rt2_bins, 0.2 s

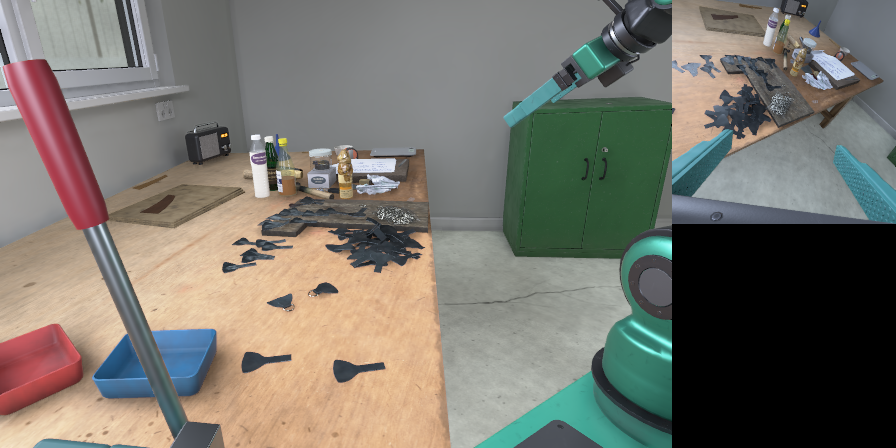R 608 -222 360, 81 -5 -59, 10 -97 21, 128. Camera 85 515 460, 81 -47 -35, -52 -85 -5

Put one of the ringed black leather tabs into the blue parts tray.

0 142 150 113 130 130 144 0
